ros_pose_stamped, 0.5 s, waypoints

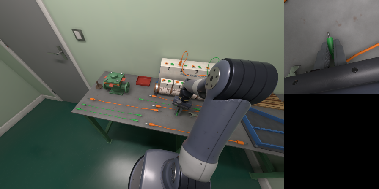R 411 0 865, -30 8 -95, 26 97 0, 11. Base. Head 12 48. Camera 18 170 1453, 65 14 -74, 21 -98 0
pose: {position: {x: 0.4106, y: -0.0002, z: 0.8645}, orientation: {x: -0.128, y: -0.979, z: -0.020, w: 0.156}}
gripper: {position: 0.0111}
base: {forward: 0.0000, left: 0.0000, turn_left: 0.000}
head: {pan: 0.209, tilt: 0.838}

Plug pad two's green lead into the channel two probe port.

pose: {position: {x: 0.4351, y: -0.0017, z: 0.9562}, orientation: {x: -0.133, y: -0.986, z: -0.015, w: 0.100}}
gripper: {position: 0.0000}
base: {forward: 0.0001, left: 0.0000, turn_left: 0.000}
